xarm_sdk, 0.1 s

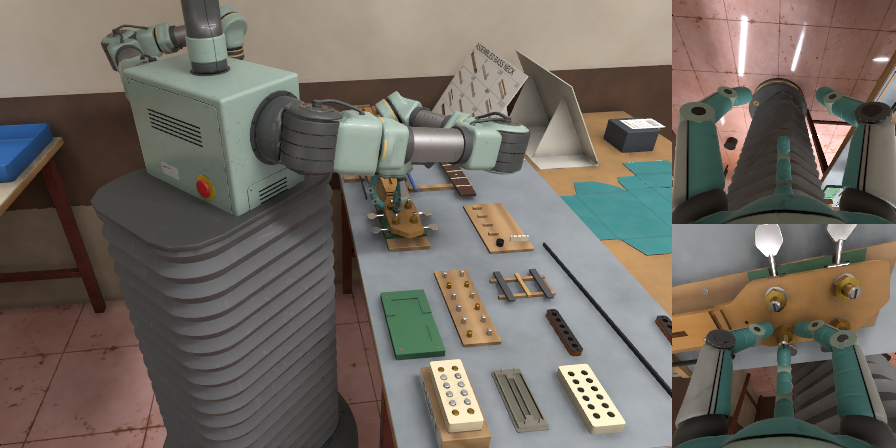R 408 -132 54, 0 0 -100, -100 -9 0, 30, tips 0 -23 147, 19 11 147, -20 12 147. L 380 373 188, 0 -1 -100, 98 -18 1, 80, tips 0 48 147, 42 -24 146, -41 -24 146. Base. Camera -516 -736 709, 64 54 -55, 64 -77 -2
right.set_servo_cartesian([407.7, -132.1, 54.0, -179.7, 0.1, -85.0])
right.set_gripper_position(178)
right.move_thumb(0.0, -23.0, 146.9)
right.move_index(19.3, 11.4, 146.7)
right.move_middle(-20.1, 11.5, 147.0)
left.set_servo_cartesian([379.6, 372.6, 188.0, 179.7, 0.5, 79.7])
left.set_gripper_position(480)
left.move_thumb(0.0, 48.2, 146.9)
left.move_index(41.6, -24.3, 146.3)
left.move_middle(-41.3, -24.4, 146.2)
base.move(0.0, 0.0, 0.0)

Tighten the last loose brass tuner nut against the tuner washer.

right.set_servo_cartesian([408.7, -132.3, 58.3, -179.8, 0.1, -79.0])
right.set_gripper_position(177)
right.move_thumb(0.0, -22.5, 146.4)
right.move_index(20.3, 12.0, 146.7)
right.move_middle(-19.9, 11.1, 146.3)
left.set_servo_cartesian([379.6, 372.5, 188.0, 179.7, 0.4, 79.7])
left.move_thumb(0.0, 48.1, 147.0)
left.move_index(41.8, -24.3, 146.3)
left.move_middle(-41.7, -24.5, 146.1)
base.move(0.0, -0.1, 0.0)
